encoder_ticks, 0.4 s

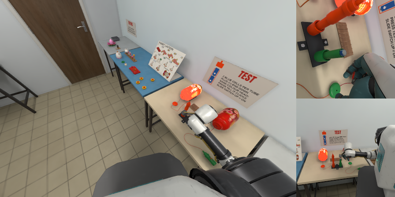R joints -17 37 128 1 -102 44, 278 -424 99, -34 -19 -92, 77 -61 -16, 22, tips 15 21 124, 15 73 126, 6 44 74, -10 40 66, -21 39 59. Torso joints 391. Base. Camera 73 -22 691, 64 -14 -75, -21 -98 0
1851,2470,3509,2064,885,2554,22,15,21,124,15,73,126,6,44,74,-10,40,66,-21,39,59,391,0,0,2048

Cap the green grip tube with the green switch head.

1716,2313,3534,1804,831,2687,22,15,21,124,15,72,126,6,44,74,-10,40,67,-21,40,59,391,0,0,2048
